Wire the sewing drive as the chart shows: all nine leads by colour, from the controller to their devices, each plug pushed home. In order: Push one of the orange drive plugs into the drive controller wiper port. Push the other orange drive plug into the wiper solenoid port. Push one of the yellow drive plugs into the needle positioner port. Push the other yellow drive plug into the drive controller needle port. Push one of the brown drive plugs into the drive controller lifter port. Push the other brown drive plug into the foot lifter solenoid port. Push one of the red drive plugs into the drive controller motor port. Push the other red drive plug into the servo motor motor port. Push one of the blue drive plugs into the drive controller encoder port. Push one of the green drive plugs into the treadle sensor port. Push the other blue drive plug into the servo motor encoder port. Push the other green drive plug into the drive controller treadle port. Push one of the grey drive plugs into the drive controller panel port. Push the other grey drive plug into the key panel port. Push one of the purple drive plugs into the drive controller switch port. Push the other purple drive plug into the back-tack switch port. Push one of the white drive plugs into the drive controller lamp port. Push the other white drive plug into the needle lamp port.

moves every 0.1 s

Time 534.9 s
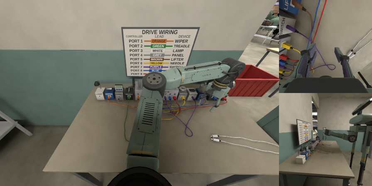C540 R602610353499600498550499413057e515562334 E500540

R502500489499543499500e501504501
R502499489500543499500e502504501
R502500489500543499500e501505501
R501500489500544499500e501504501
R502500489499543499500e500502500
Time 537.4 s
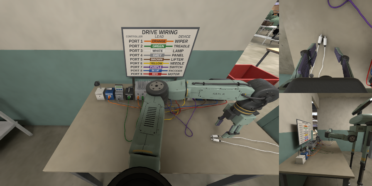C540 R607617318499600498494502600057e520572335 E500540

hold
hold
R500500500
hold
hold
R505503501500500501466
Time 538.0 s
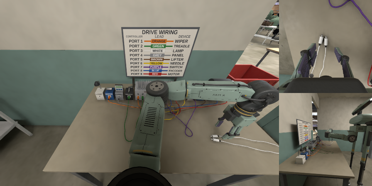C540 R607618317499600498495502600057e520572335 E500540

R510507501500499501500
R515512500500499502500
R517516501
R514521501501500501500
R507523500501499501500e508507498
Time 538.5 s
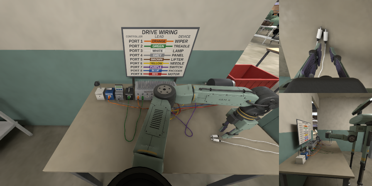C540 R614626317496600498493501600022e528575333 E500540

R503517499
R500510500500500500500
R500505500
hold
R500500500
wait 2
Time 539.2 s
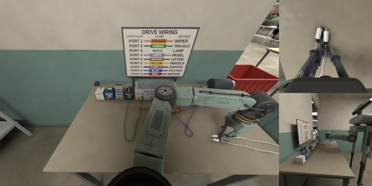C540 R615630317496600498493501600023e528577333 E500540

hold
R495500500
R489500499
R485500499
R484501499
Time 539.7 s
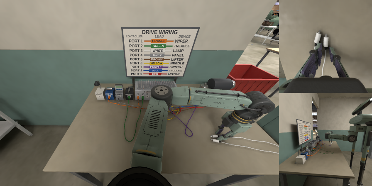C540 R610630317496600499493501600023e525577334 E500540

R487501500
R493500500500500500500
R497500500
R499500500
hold
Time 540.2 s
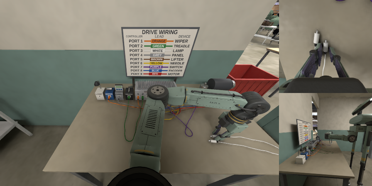C540 R607630317496600499493501600023e521578335 E500540

hold
hold
R500500500500500500478
hold
hold
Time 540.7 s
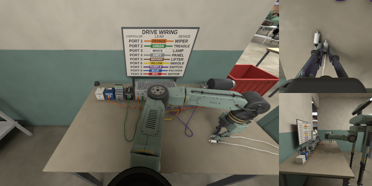C540 R607630317496600499493501600014e521578335 E500540

hold
hold
hold
hold
hold
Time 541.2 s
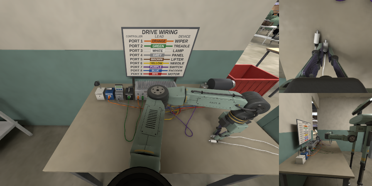C540 R607630317496600499493501600013e521578335 E500540

hold
hold
R500490500500500499500
R498480501501498497500e493488501
R490470506501492497500e486482502
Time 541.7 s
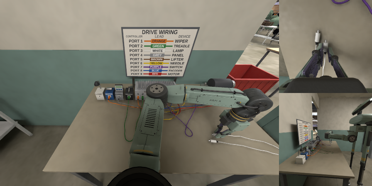C540 R606625317499600500491500600013e520576335 E500540

R480464511501485498500e477482503
R472465516500476499500e470483503
R466472518500467500500e466484502
R466483519499461501500e466488501
R469492517499459501500e469492500
